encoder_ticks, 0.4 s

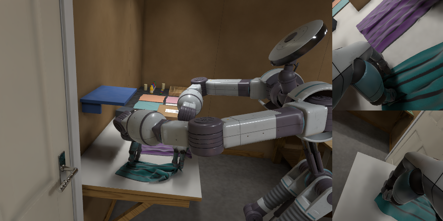R joints 106 35 -96 116 70 -47 14, 577 93 899, -1 0 -100, 30 96 0, 0, tips 20 50 153, 30 60 154, 5 61 154. L joints 108 25 -96 67 112 -64 -63, 819 33 865, 2 16 -99, 15 97 16, 41, tips 21 -27 153, 30 -88 154, 5 -89 154. Torso joints 452. Base. Camera 620 1102 1509, 4 -95 -32, -100 -7 7
3255,2441,956,3372,2841,1511,2204,0,20,50,153,30,60,154,5,61,154,3281,2328,953,2814,3325,1315,1326,41,21,-27,153,30,-88,154,5,-89,154,452,0,0,2048

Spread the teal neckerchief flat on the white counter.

3255,2441,956,3371,2842,1512,2203,1,25,80,140,29,42,145,7,51,149,3278,2317,954,2816,3319,1311,1323,42,21,-26,153,30,-91,155,5,-89,155,452,0,0,2048
